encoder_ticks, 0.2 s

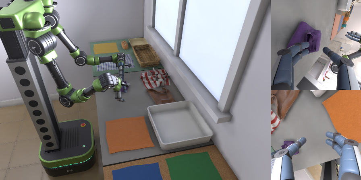R joints 32 8 122 59 -105 115, 507 -332 152, 32 13 -94, -47 -84 -27, 53, tips 0 -35 145, 12 35 146, -12 34 146. L joints 0 19 71 96 -100 92, 544 -5 73, -15 -82 -56, -10 -55 83, 37, tips 0 28 146, 12 -26 146, -12 -27 146. Torso joints 552. Base. Camera 357 -1368 975, 17 78 -60, 97 -22 -1
2411,2144,3440,2722,854,3354,53,0,-35,145,12,35,146,-12,34,146,2043,2268,2859,3146,913,3093,37,0,28,146,12,-26,146,-12,-27,146,552,0,0,2048

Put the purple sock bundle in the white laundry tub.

2411,2144,3441,2722,854,3354,53,0,-35,145,12,35,146,-12,34,146,2084,2229,3013,3088,935,3207,68,0,46,145,12,-44,146,-12,-45,146,552,0,0,2048
